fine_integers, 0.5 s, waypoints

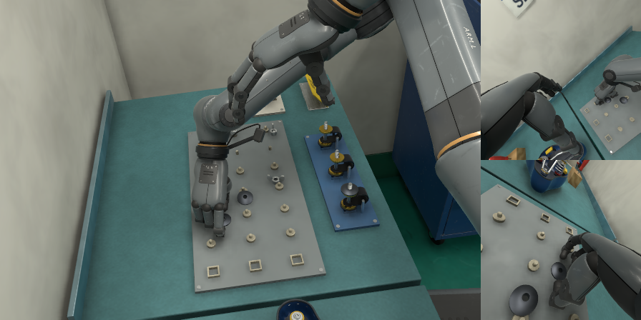R 629 -20 -1, 0 1 -100, 20 98 1, 25, tips 17 18 107, 27 75 109, 6 44 74, -13 40 67. L 497 92 369, 0 0 -100, -100 0 0, 96, tips 17 13 122, 29 -106 123, 6 -107 125, -18 -107 121. Camera 516 642 753, 7 -75 -66, -100 -1 -8
62866,-2029,-96,-3125,-31231,-143,2524,1684,1756,10728,2657,7507,10861,560,4353,7444,-1310,4020,6676,49736,9216,36862,22218,-22202,-2,9600,1695,1265,12196,2906,-10600,12348,560,-10694,12458,-1799,-10697,12101

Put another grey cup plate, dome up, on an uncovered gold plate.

62866,-2054,-72,-3125,-31238,-134,1669,1684,2256,10729,2636,6790,10865,560,4355,7455,-1323,4051,6609,49709,9170,36879,22220,-22205,1,9600,1695,1265,12196,2906,-10600,12348,560,-10694,12458,-1799,-10697,12101
